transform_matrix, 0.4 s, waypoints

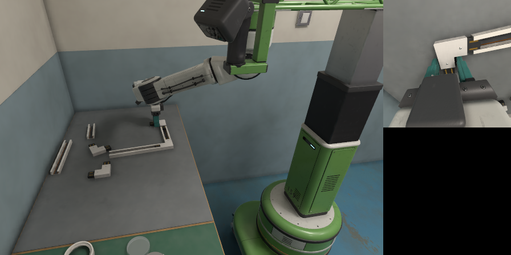R 629 -461 15, 0 0 -100, -3 100 0, 45. Base. Camera 660 759 718, -16 -84 -52, -98 19 0
matrix: -0.999 -0.035 -0.002 0.629 -0.035 0.999 -0.002 -0.461 0.003 -0.001 -1.000 0.015; gripper: 0.045
base: 0.000 0.000 0.000

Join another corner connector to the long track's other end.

matrix: -0.997 -0.078 -0.003 0.633 -0.078 0.997 -0.002 -0.452 0.003 -0.001 -1.000 0.044; gripper: 0.056
